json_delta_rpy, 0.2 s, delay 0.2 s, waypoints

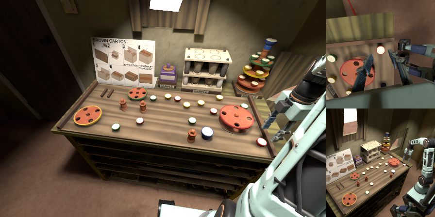R 410 -253 117, 0 0 -100, -99 -15 0, 56. Base. Head 8 45. Camera 1 146 605, 70 10 -71, 14 -99 0

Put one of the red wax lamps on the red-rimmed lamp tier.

{"arm": {"position": {"x": -0.4, "y": 1.5, "z": -17.3}}, "head": {"pan": 0.7, "tilt": 1.0}}
